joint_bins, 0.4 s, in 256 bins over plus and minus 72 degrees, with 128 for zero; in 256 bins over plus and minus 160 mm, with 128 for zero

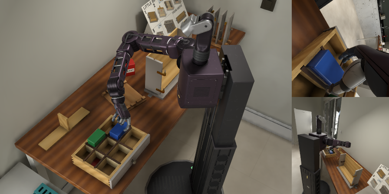R joints 75 38 -101 111 95 -45 -85, 393 1 116, 37 24 -90, -75 65 -14, 66, tips 13 0 105, 20 79 105, 6 79 105, -8 34 55, -19 34 49. Torso joints 775. Base. Camera 345 1054 1396, -5 -69 -72, -100 5 2

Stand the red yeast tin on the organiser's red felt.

129 155 131 141 133 125 121 210 128 128 128 128 128 128 128 128 128 128 128 128 128 127 129 128 128 128 128
